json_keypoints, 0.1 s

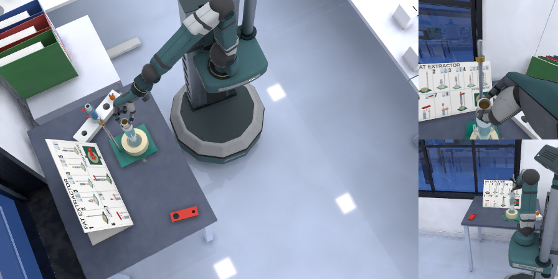R 211 -490 290, 55 -28 -78, -44 -90 1, 15, tips 15 25 124, 15 66 125, 7 45 63. Base. Camera 967 -401 1959, -31 11 -94, 37 93 -1
{"arm": {"points": [144.3, -456.7, 383.7, 218.6, -474.4, 289.5, 203.1, -505.8, 289.7], "thumb": [15.1, 25.0, 124.4], "index": [15.2, 65.7, 125.4], "middle": [6.9, 44.6, 62.6]}, "base": [0.0, 0.0, 0.000]}

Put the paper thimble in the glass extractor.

{"arm": {"points": [144.0, -457.5, 372.7, 214.9, -482.0, 278.5, 206.0, -500.1, 278.6], "thumb": [15.5, 35.3, 122.4], "index": [16.6, 55.5, 123.2], "middle": [6.9, 44.6, 62.5]}}
